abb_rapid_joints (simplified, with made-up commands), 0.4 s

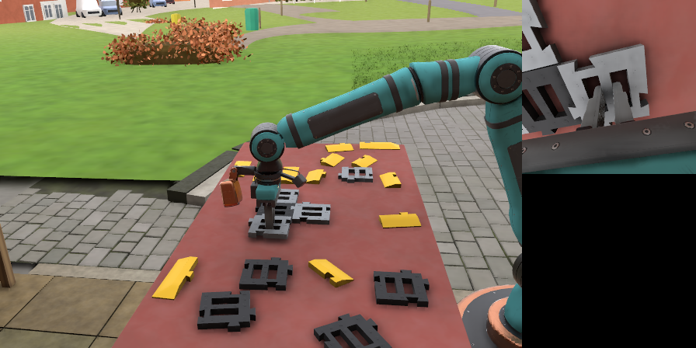R joints -15 17 94 0 69 8, 782 192 822, 0 0 -100, -11 99 0, 13. Base. Camera 468 1278 1407, 27 -89 -37, -96 -28 -4
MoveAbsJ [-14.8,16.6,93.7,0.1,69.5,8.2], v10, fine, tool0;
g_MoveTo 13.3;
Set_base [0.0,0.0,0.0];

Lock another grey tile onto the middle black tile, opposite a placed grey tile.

MoveAbsJ [-14.8,16.7,94.3,0.2,68.7,8.2], v20, fine, tool0;
g_MoveTo 0.3;
